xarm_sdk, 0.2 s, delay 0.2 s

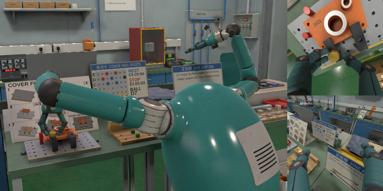R 405 -424 403, 88 21 -42, 28 -96 11, 126, tips 0 -75 146, 12 74 147, -12 74 147. L 550 348 92, 2 2 -100, -78 -62 -3, 33, tips 0 25 145, 12 -24 146, -12 -25 146. Base. Camera -642 956 547, 70 -67 -23, -70 -72 -1
right.set_servo_cartesian([405.1, -423.9, 403.1, 165.7, -64.6, 29.1])
right.set_gripper_position(850)
right.move_thumb(0.0, -74.9, 145.6)
right.move_index(11.5, 73.6, 146.7)
right.move_middle(-11.5, 73.6, 146.7)
left.set_servo_cartesian([550.5, 347.9, 92.1, -178.2, 0.0, -51.6])
left.set_gripper_position(221)
left.move_thumb(0.0, 25.2, 144.8)
left.move_index(11.5, -24.2, 146.3)
left.move_middle(-11.5, -24.9, 146.4)
base.move(0.0, 0.0, 0.0)

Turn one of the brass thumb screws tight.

right.set_servo_cartesian([405.2, -423.9, 403.0, 165.7, -64.6, 29.1])
left.set_servo_cartesian([553.5, 348.0, 92.1, -178.3, -0.4, 4.2])
left.set_gripper_position(224)
left.move_thumb(0.0, 24.9, 144.8)
left.move_index(11.5, -24.4, 146.2)
left.move_middle(-11.5, -24.6, 146.3)
base.move(-0.1, 0.2, 0.0)
